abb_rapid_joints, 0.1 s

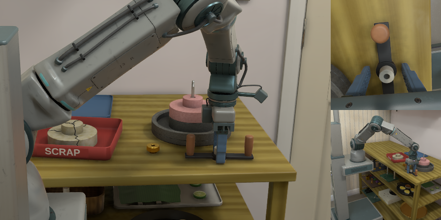R joints 88 51 51 97 -47 56 -104, 382 -431 15, 0 0 -100, -100 8 0, 56. Torso joints 492. Base. Camera -789 -176 519, 94 -10 -32, -10 -99 2
MoveAbsJ [87.8,50.9,51.3,97.3,-47.0,55.7,-103.7], vmax, fine, tool0;
g_MoveTo 55.6;
Set_torso [492.2];
Set_base [0.0,0.0,0.0];

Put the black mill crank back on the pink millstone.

g_MoveTo 15.6;
